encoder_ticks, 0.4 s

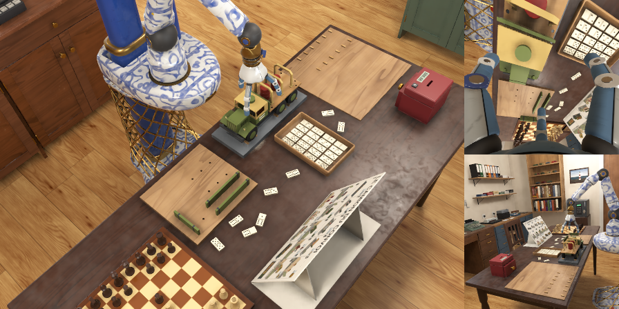R joints 15 11 27 123 -11 43 32, 429 59 208, 8 -2 -100, 97 -21 8, 142, tips 0 -80 146, 70 40 146, -70 40 146. Torso joints 530. Base. Camera 1156 -804 1398, -42 42 -80, 76 65 -6
2215,2178,2359,3452,1925,2533,2411,142,0,-80,146,70,40,146,-70,40,146,530,0,0,2048

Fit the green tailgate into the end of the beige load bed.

2337,2180,2337,3443,1985,2526,2150,142,0,-80,147,70,40,146,-69,40,146,530,0,0,2048
